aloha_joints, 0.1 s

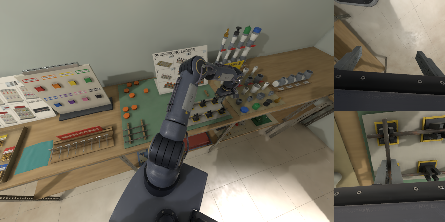R joints 85 48 -49 63 48 67 -83, -110 -730 78, 0 0 -100, 75 66 0, 7. L joints 14 -5 -4 113 -21 66 -11, 315 362 264, 0 0 -100, 0 100 0, 110. Torso joints 522. Base. Head -66 54. Camera 0 -68 745, 24 -53 -81, -91 -41 0
[0.251, -0.080, -0.070, 1.974, -0.369, 1.160, -0.187, 1.00, 1.485, 0.830, -0.862, 1.099, 0.829, 1.176, -1.440, 0.06, 0.522, 0.000, 0.000, 0.000, -1.148, 0.950]

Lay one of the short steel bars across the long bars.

[0.251, -0.080, -0.070, 1.974, -0.369, 1.160, -0.187, 1.00, 1.485, 0.833, -0.861, 1.100, 0.830, 1.173, -1.441, 0.00, 0.522, 0.000, 0.000, 0.001, -1.147, 0.950]
